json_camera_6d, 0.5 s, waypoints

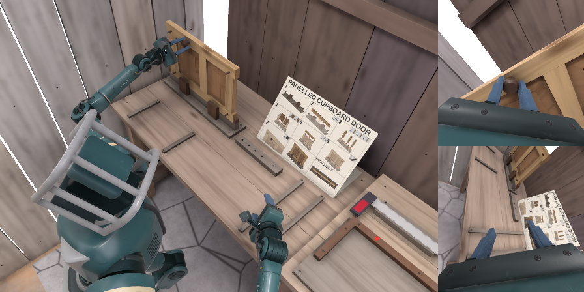R 130 187 1092, -3 -37 93, 46 -83 -31, 67. L -145 -429 1498, 75 -49 44, 46 87 19, 30. Base. Camera 1170, 1 -66 -75
{"right": {"position": [0.130, 0.187, 1.092], "rotation": [-0.890, -0.415, -0.189, 0.455, -0.833, -0.314], "gripper": 0.067}, "left": {"position": [-0.145, -0.429, 1.498], "rotation": [0.473, -0.057, -0.879, 0.457, 0.869, 0.190], "gripper": 0.030}, "base": [0.000, 0.000, 0.000]}

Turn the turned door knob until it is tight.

{"right": {"position": [0.130, 0.187, 1.093], "rotation": [-0.890, -0.415, -0.189, 0.456, -0.833, -0.313], "gripper": 0.067}, "left": {"position": [-0.146, -0.428, 1.499], "rotation": [0.632, 0.726, -0.271, -0.188, 0.482, 0.856], "gripper": 0.021}, "base": [0.000, 0.000, 0.000]}
